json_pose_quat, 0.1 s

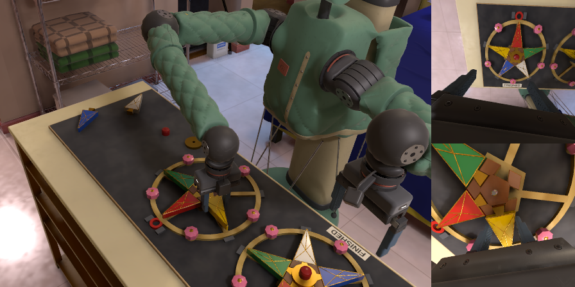R 660 354 46, 0 -1 -100, -100 10 0, 48. L 566 699 277, 0 0 -100, 0 -100 0, 110. Camera 1062 968 842, -42 -66 -63, -87 49 6
{"right": {"position": [0.660, 0.354, 0.046], "rotation": [0.002, 0.672, -0.741, 0.002], "gripper": 0.048}, "left": {"position": [0.566, 0.699, 0.277], "rotation": [0.000, -1.000, 0.000, 0.001], "gripper": 0.110}}

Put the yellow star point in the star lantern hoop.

{"right": {"position": [0.661, 0.354, 0.041], "gripper": 0.042}}
